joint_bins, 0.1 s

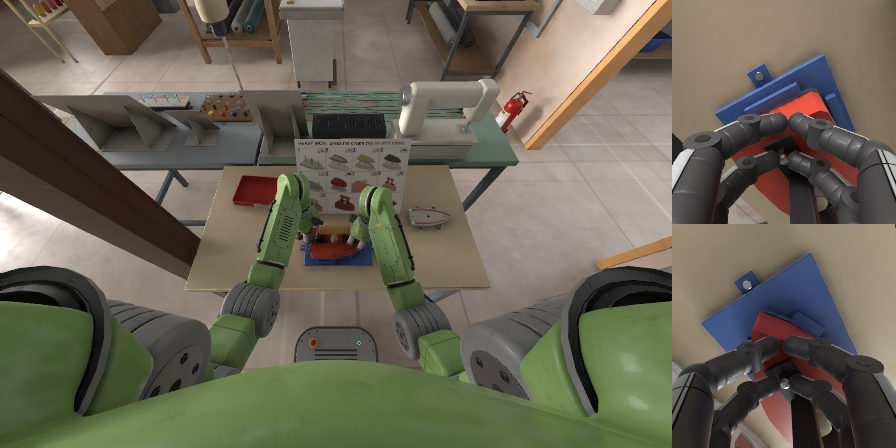R joints -15 -20 52 75 139 128 -1, 446 -78 87, 6 10 -99, -88 48 0, 1, tips 18 -10 144, 18 7 144, -18 11 145, -18 -11 145. L joints -12 -16 60 57 139 131 -64, 463 88 87, -6 -11 -99, 87 -49 0, 0, tips 18 10 142, 18 -5 141, -18 -10 144, -18 11 144. Torso joints 829. Base. Head 0 60. Camera 98 0 809, 50 0 -87, 0 -100 0

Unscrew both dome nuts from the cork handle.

128 128 128 128 128 128 128 0 128 133 126 128 121 124 128 121 124 128 135 124 128 128 128 128 128 128 128 29 128 126 128 128 130 127 128 130 127 128 126 127 128 128 128 128 128 128
